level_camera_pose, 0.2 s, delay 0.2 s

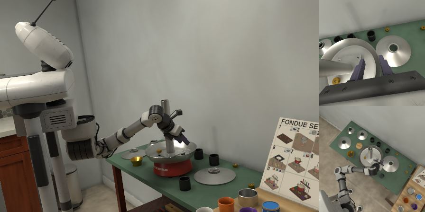R 63 472 1487, 50 76 40, 62 1 -79, 41. Base. Camera 652, -2 19 98, 99 11 0
R516618622550576540562501421041 B500500500

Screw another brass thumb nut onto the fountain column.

R539625623539579548578500437041
